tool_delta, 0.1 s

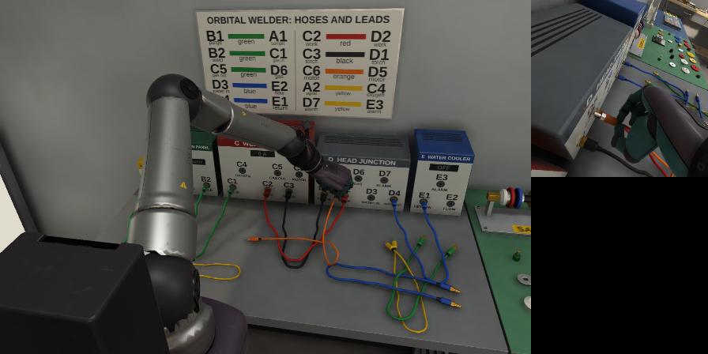R 164 676 1000, 7 95 32, 98 0 -22, 0, tips 16 36 107, 19 53 109, 7 45 65, -10 43 58, -21 41 53. Base. Camera 761, -3 53 85, 100 5 0

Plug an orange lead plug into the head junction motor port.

R504499500t501504498i501496498m500500500r500500500l500500500 B500500500
